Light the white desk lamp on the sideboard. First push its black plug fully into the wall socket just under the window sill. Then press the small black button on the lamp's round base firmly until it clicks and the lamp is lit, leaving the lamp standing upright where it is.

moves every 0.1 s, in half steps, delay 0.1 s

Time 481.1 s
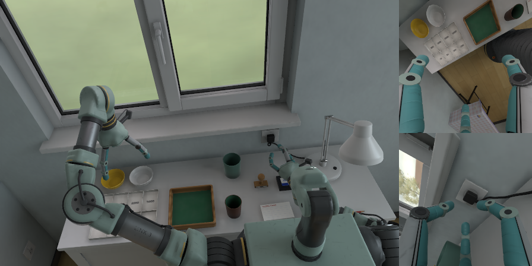C544 R559764485476492597495600507050t500467647i529516646m471516646e629772385 L415680415500600500600500505142t500582647i571459647m429459647e412652351

hold
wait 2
Rt500504501i499500501m501500501
Rt500521502i495499504m504497504
Rt500542497i492499508m506496508
Rt500555486i486496507m512493507
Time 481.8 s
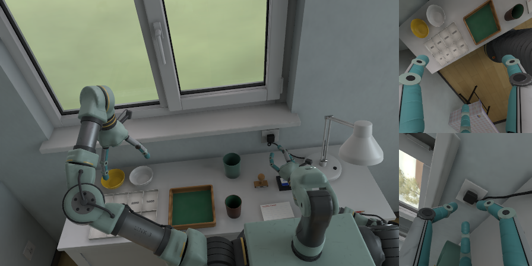C544 R559764485476492597495600507039t500480649i527516650m473516650e629772385 L415680415500600500600500505142t500582647i571459647m429459647e412652351

Rt500545481i487496504m511493504
Rt500524486
Rt500506496i495498500m504497500
Rt500497502i498499499m503498499
Rt500490507i496496491m506497491
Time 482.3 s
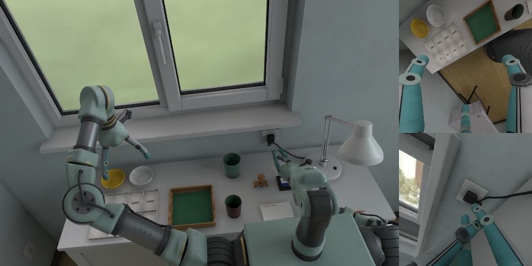C544 R559764485476492597495600507030t500530633i514513656m483509656e629772385 L415680415500600500600500505142t500582647i571459647m429459647e412652351

Rt500481511i497495475m508496474
Rt500476511i504498459m499501460
Rt500481507i506501466m493505466
Rt500482508i504503476m495506478
Rt500489505i503503493m498503489
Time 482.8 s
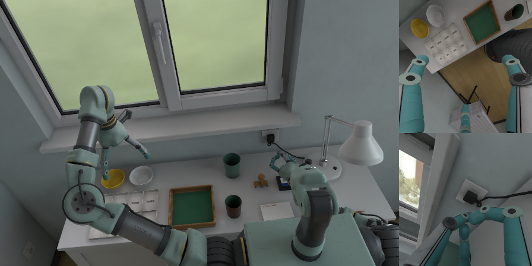C544 R559764485476492597495600507009t500507644i513507615m487507615e629772385 L415680415500600500600500505142t500582647i571459647m429459647e412652351

Ri503502497m497502495
Ri502501498
R509496496496498501500t500499500m499501499
R520498491490498500500
R543496483479496499500
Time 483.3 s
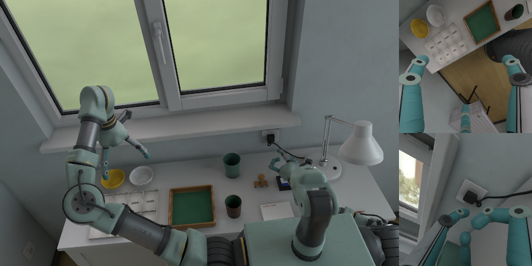C544 R560764485476493597495600506010t500500647i517509609m484509608e630772385 L414680415500600500600500505142t500582647i571459647m429459647e412652351

R568498475467492498500
R592498465452488497500
R613500458442486498500
R625502455435484497500
R633504455433484496500
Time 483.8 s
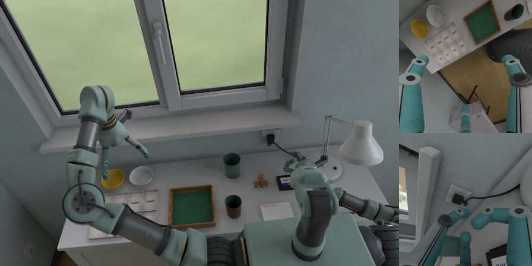C544 R576765479470520593497597478009t500500647i517509609m484509608e648760385 L415680415500600500600500505142t500582647i571459647m429459647e412652351

R641504461435486495500
R647504468439488496500
R651506479448490498500
R651508488454490499500
R639514497463492501500
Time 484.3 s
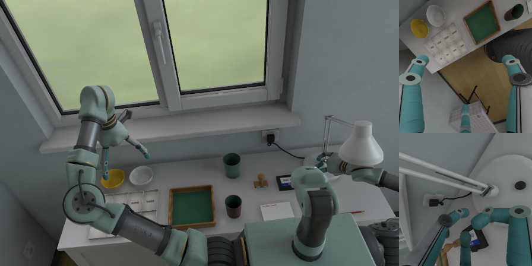C544 R604768472463557573504580440009t500500647i517509609m484509608e674727380 L415680415500600500600500505142t500582647i571459647m429459647e412652351

R616522504471494501500
R580534509480496501500
R546542511486498501500
R519542512492498500500
R504536509
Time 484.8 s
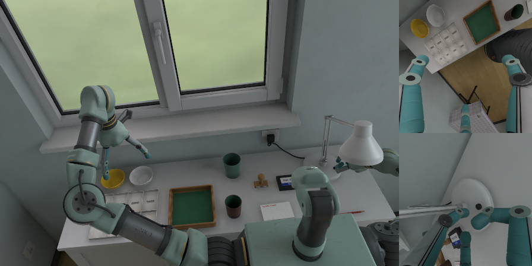C544 R624775474461569561506568427009t500500647i517509609m484509608e679716376 L415680415500600500600500505142t500582647i571459647m429459647e412652351

R497522505
R496510501
hold
hold
hold
R500498498
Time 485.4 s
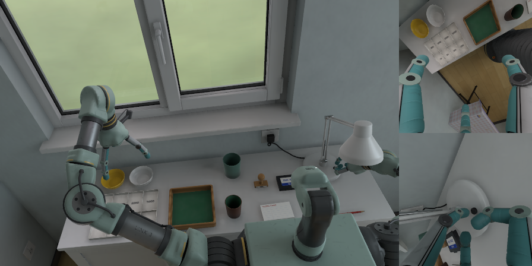C544 R624779475461570560506567426009t500500647i517509609m484509608e677718378 L415680415500600500600500505142t500582647i571459647m429459647e412652351

hold
R498500499
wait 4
R500502498
R498506499
R498510500
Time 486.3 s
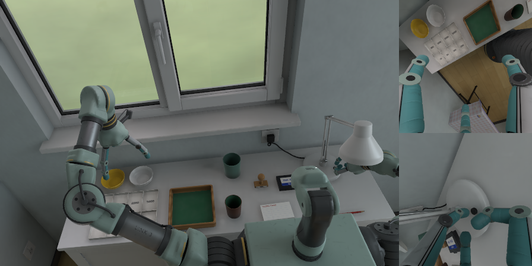C544 R624780475461570560506567426009t500500647i517509609m484509608e677719379 L415680415500600500600500505142t500582647i571459647m429459647e412652351

R498512500
R500512498
R500512498
R499512496
R500512498
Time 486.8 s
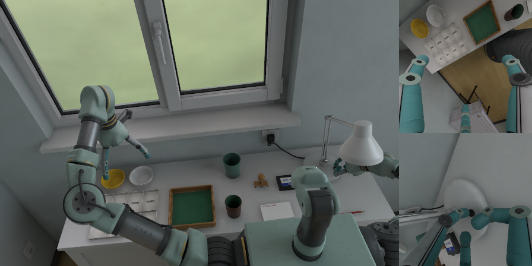C544 R623783475461570560506567426009t500500647i517509609m484509608e677720379 L415680415500600500600500505142t500582647i571459647m429459647e412652351

R500512498
R500512498
R501512498
R501514498
R501516498
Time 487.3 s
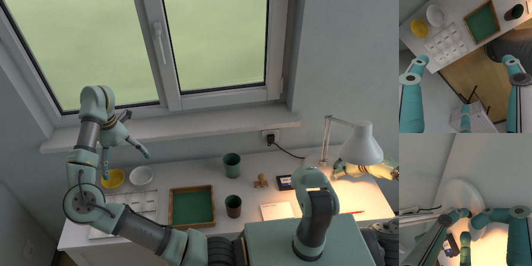C544 R623785475461569560506568427010t500500647i517509609m484509608e676721379 L415680415500600500600500505142t500582647i571459647m429459647e412652351

R501518498
R501498498500500500500
R501498498
Rt500502500
Rt500502499
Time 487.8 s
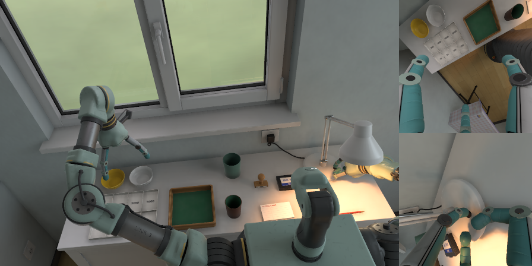C544 R623785475460569561506568427010t500499647i517509609m484509608e676721379 L415680415500600500600500505142t500582647i571459647m429459647e412652352

hold
Rt500501500
R503498495
R505478488498500499500
R512456481t500502499
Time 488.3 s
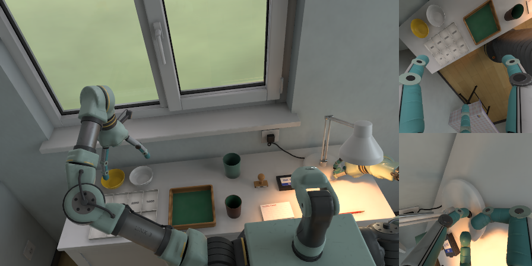C544 R623785475460569561506568427010t500499647i517509609m484509608e676721379 L415680415500600500600500505142t500582647i571459647m429459647e412652351

R520430471
R523416461t500500499
R529414452t500499500
R530420447
R526436455
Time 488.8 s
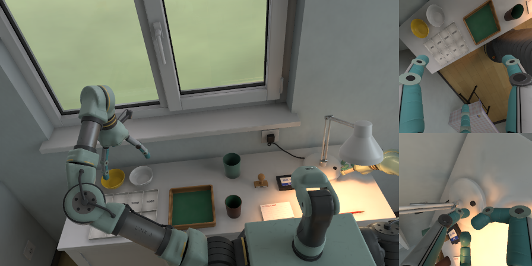C544 R628771468461570560506567426010t500500646i517509609m484509608e681714372 L415680415500600500600500505142t500582647i571459647m429459647e412652351

R521452466
R512472481
hold
hold
hold
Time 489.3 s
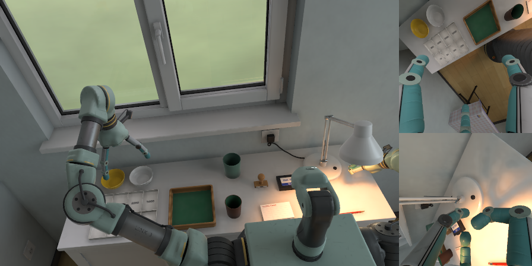C544 R631764463461570560506567426010t500500646i517509609m484509608e684709365 L415680415500600500600500505142t500582647i571459647m429459647e412652351

hold
hold
hold
hold
hold
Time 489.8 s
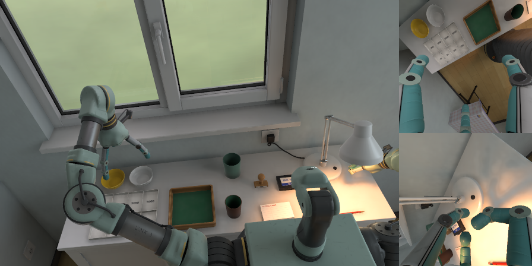C544 R631764463461570560506567426010t500500646i517509609m484509608e684709365 L415680415500600500600500505142t500582647i571459647m429459647e412652351

hold
hold
hold
hold
hold
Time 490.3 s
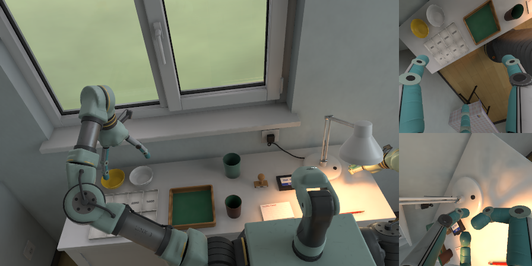C544 R631764463461570560506567426010t500500646i517509609m484509608e684709365 L415680415500600500600500505142t500582647i571459647m429459647e412652351

done
